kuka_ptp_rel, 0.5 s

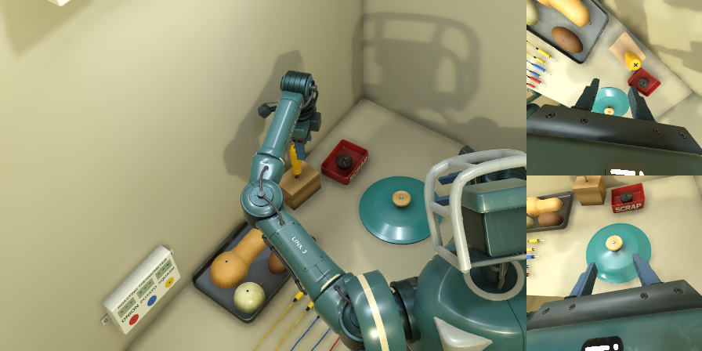R joints 28 46 -39 129 -130 63 10, 439 -98 134, 49 56 -67, 74 -67 -1, 64. L joints 99 26 -89 59 -85 99 -86, 592 198 251, 0 0 -100, 87 -48 0, 52. Torso joints 451. Base. Camera -491 410 1552, 62 -6 -78, -23 -97 -11

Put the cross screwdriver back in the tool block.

END
